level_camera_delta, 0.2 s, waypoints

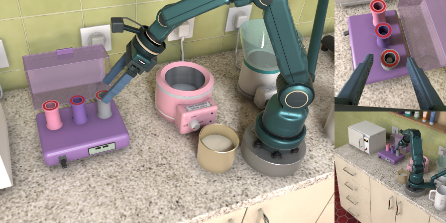R -110 527 655, -60 80 -5, -9 0 100, 59. Camera 657, 4 67 74, 100 -6 0

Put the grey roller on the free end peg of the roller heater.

R513451501500500500500
